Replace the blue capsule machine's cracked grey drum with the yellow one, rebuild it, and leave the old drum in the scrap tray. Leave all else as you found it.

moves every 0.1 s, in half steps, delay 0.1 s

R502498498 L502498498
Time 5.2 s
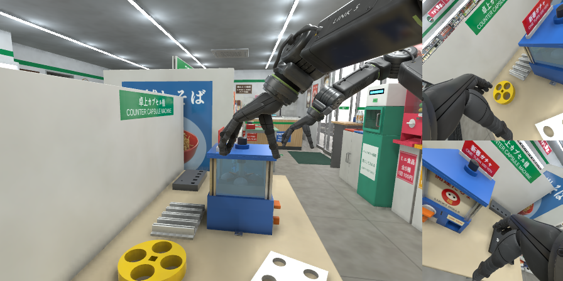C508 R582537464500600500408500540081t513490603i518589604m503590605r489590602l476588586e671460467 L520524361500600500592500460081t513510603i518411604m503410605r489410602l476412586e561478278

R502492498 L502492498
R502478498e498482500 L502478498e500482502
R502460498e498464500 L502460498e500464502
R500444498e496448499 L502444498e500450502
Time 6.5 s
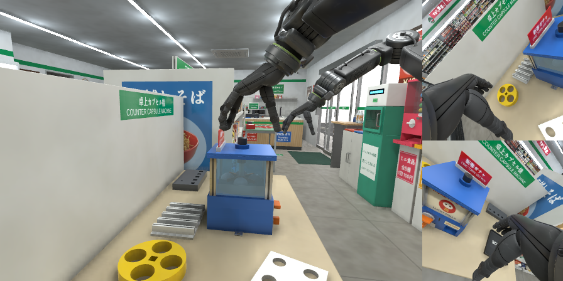C508 R582524464500600500408500540081t513490603i518589604m503590605r489590602l476588586e671447467 L520511361500600500592500460081t513510603i518411604m503410605r489410602l476412586e561465278

hold
R502498500
R507494508502502500500
R515490518502504500500
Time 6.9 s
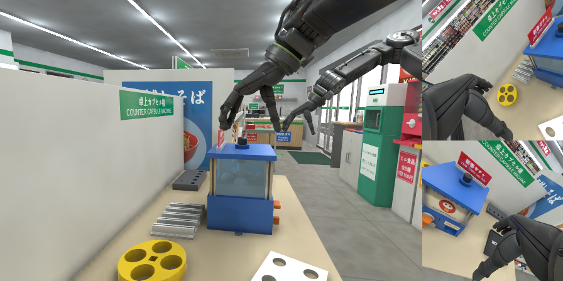C508 R583524464500600500408500540081t513490603i518589604m503590605r489590602l476588586e671447467 L520511361500600500592500460081t513510603i518411604m503410605r489410602l476412586e561465278

R524484530504506501500
R534480542504508501500
R544476553504510501500
R553476559504510499500e558508496
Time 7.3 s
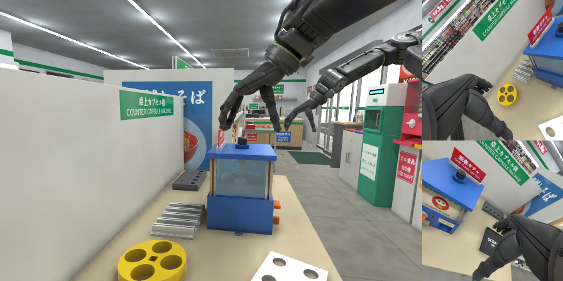C508 R586522470500600502410499543081t513490603i518589604m503590605r489590602l476588586e676447467 L520511361500600500592500460081t513510603i518411604m503410605r489410602l476412586e561465278

R560476560502510498500
R567480558500510498500
R572486553496508499500e576536498
R572494545494506501500e577550503
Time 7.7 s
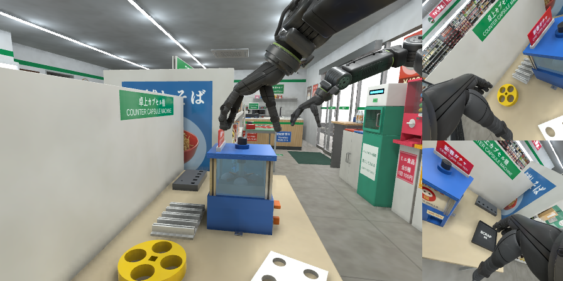C508 R596518480500600502412499548081t513490603i518589604m503590605r489590602l476588586e687450466 L520511361500600500592500460081t513510603i518411604m503410605r489410602l476412586e561465278

R568504534490500500500e573560504
R559512519486494499500e566570506
R548520504484486500500e556578508
R532524487481478502500e544590514
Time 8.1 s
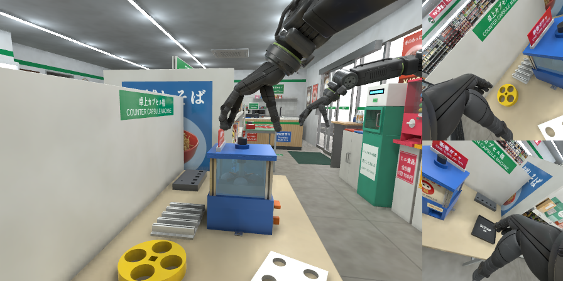C508 R607519486499600496412502548081t513490603i518589604m503590605r489590602l476588586e700459467 L520511361500600500592500460081t513510603i518411604m503410605r489410602l476412586e561465278

R517528471481470504500e525594518
R500526455481462504500e507594522
R484522443482454506500e492592525
R470514432486446509500e476582527
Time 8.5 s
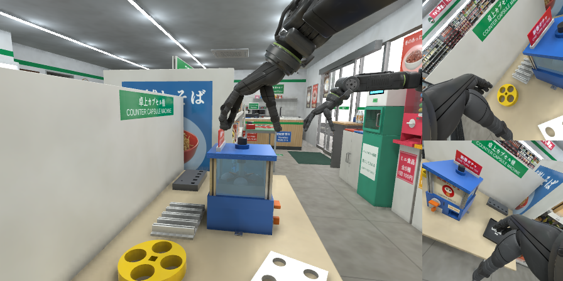C508 R610524481499599484405504531081t513490603i518589604m503590605r489590602l476588586e706474469 L520511361500600500592500460081t513510603i518411604m503410605r489410602l476412586e561465278

R461504426490440510500e461570530
R456494421495436511500e448552530
R457486419500434510500e441538528
R460480422504432511500e437526525
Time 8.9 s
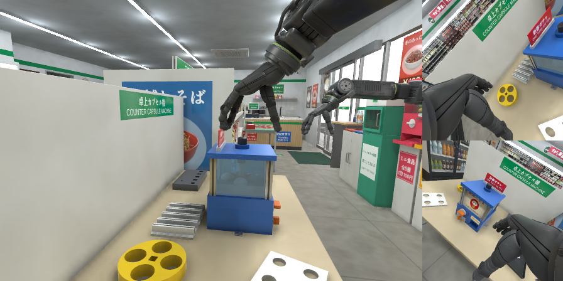C508 R603525468500598478400499497081t513490603i518589604m503590605r489590602l476588586e701486473 L520511361500600500592500460081t513510603i518411604m503410605r489410602l476412586e561465278

R463474424506434511500e436514523
R470470432510436510500e438498521 Le500494502
R476466440512440509500e441486516 Le500496502
R483466447515444507500e446476513 Le502500502
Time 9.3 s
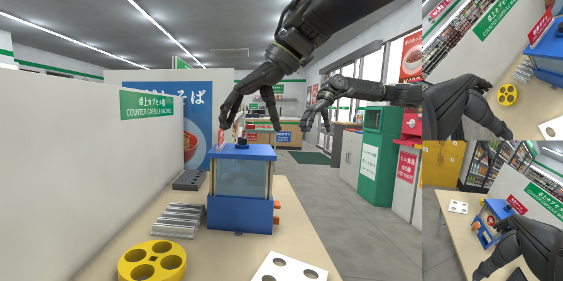C508 R597521456502598482409494459081t513490603i518589604m503590605r489590602l476588586e691489477 L520511361500600500592500460081t513510603i518411604m503410605r489410602l476412586e561464278

R488464454517448508500e451466508
R492466463515456507500e460466505
R496470472515462505500e467466503
R498474479513468505500e475466501
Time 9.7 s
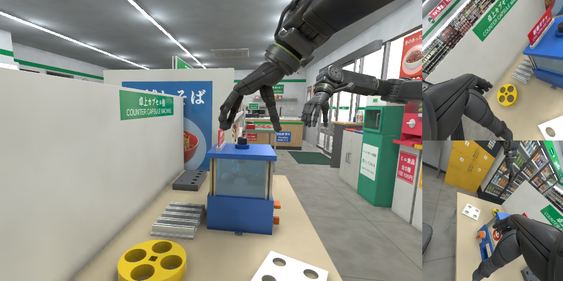C508 R595515449501600492425496434081t513490603i518589604m503590605r489590602l476588586e683485479 L520511361500600500592500460081t513510603i518411604m503410605r489410602l476412586e561464278

R501478484512474503500e480470500
R503482488508480502500e486474499
R502488490506486501500
R503492495
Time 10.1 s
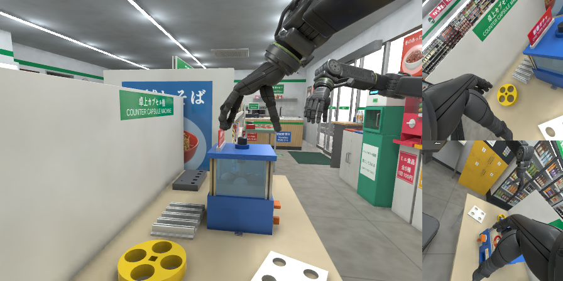C508 R594512447500600499436499423081t513490603i518589604m503590605r489590602l476588586e680480479 L520511361500600500592500460081t513510603i518411604m503410605r489410602l476412586e561464278

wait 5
R501498496
R503498497
hold
R503498497
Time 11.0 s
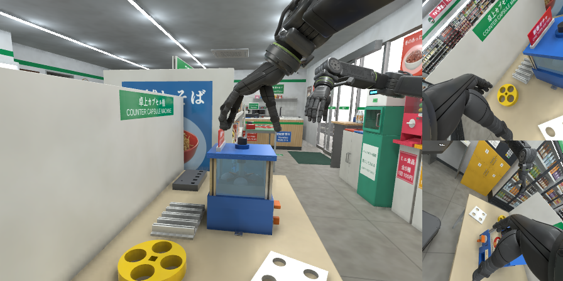C508 R595511447500600500438500422081t513490603i518589604m503590605r489590602l476588586e679479479 L520511361500600500592500460081t513510603i518411604m503410605r489410602l476412586e561464278

hold
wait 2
B501499501
B505494504
B512485508
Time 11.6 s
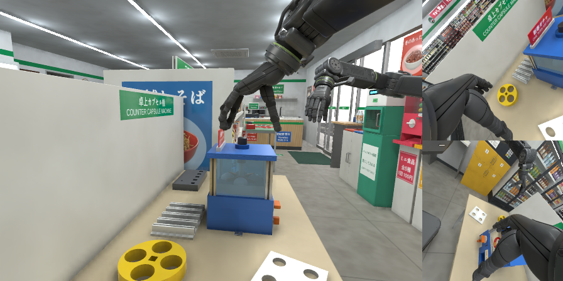C508 R594511447500600500438500422081t513490603i518589604m503590605r489590602l476588586e679479479 L520511361500600500592500460081t513510603i518411604m503410605r489410602l476412586e561464278

B520476513
B527468518
B532461522
B537456526
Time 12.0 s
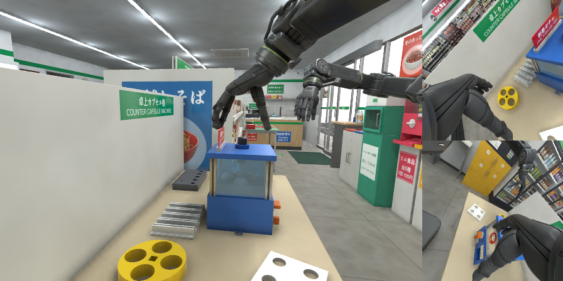C508 R586511457500600500441500419081t513490603i518589604m503590605r489590602l476588586e671479490 L516511368500600500593500464081t513510603i518411604m503410605r489410602l476412586e560464286

B541452528
B544449530
B545447531
B545447531
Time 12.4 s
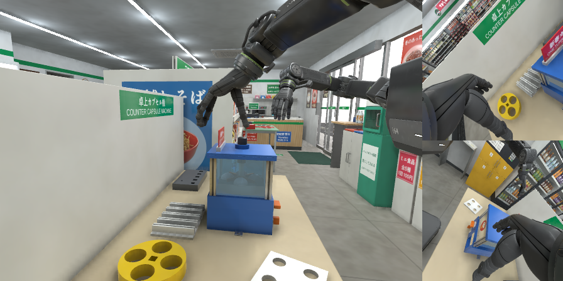C508 R570511475500600500448500414081t513490603i518589604m503590605r489590602l476588586e652479515 L507511381500600500596500472081t513510603i518411604m503410605r489410602l476412586e558464302

B544449530
B541452528
B537456525
B532462522
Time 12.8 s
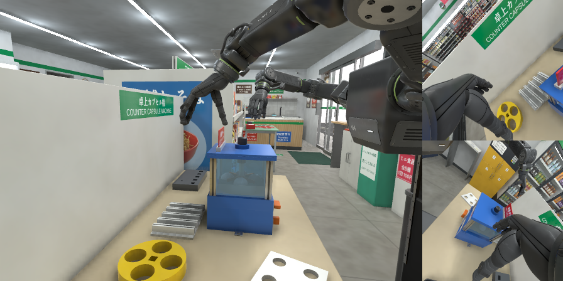C508 R550512494500600499456499410081t513490603i518589604m503590605r489590602l476588586e629479540 L496511395500600500598500480081t513510603i518411604m503410605r489410602l476412586e554464319

B526470518
B519478513
B511486508
hold
